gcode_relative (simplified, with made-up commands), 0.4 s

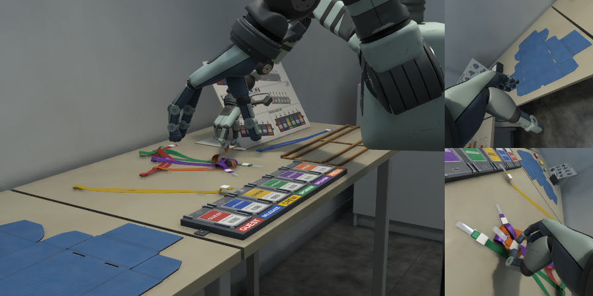R 471 -351 47, -1 -1 -100, 41 91 -1, 7, tips 14 24 91, 15 51 92, 5 38 53, -8 36 47. L 327 456 271, 0 0 -100, -100 0 0, 81, tips 13 10 103, 18 -89 104, 3 -90 105, -11 -90 102. Base. Camera 173 1155 427, 20 -95 -24, -98 -20 -2

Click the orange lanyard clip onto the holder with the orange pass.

T1 G91 G1 X-57.7 Y9.7 Z-6.7 A0.0 B-0.1 C0.2 S0.0
